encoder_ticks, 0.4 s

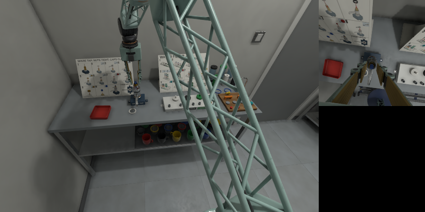R joints -18 45 78 0 57 18, 898 282 196, 0 0 -100, 0 -100 0, 40. Torso joints 143. Camera 62 201 737, 72 -8 -69, -10 -99 0
1843,2565,2933,2048,2693,2254,40,143

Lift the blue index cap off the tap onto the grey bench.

1843,2565,2933,2048,2693,2254,0,143
